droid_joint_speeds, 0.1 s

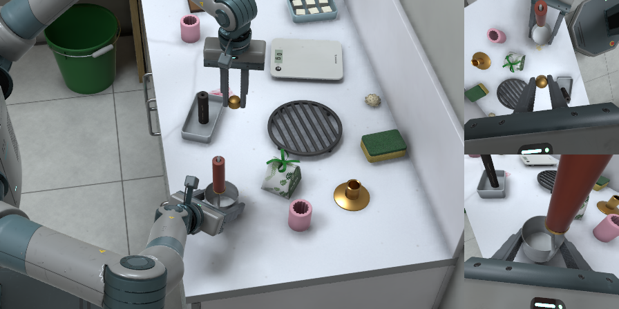R joints -66 138 42 129 4 -25 99, 599 -86 25, 53 63 -58, 77 -64 0, 79. L joints 130 8 -119 73 -46 84 128, 639 21 251, 0 0 -100, -97 24 0, 28. Torso joints 548. Camera 438 -1201 1495, 10 65 -76, 99 -15 1

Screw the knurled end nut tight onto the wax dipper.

[0.00, 0.00, 0.00, 0.00, 0.00, 0.00, 0.00, 0.46, 0.09, -0.38, 0.12, -0.21, 0.18, 0.08, 0.39, 0.86, 0.000]
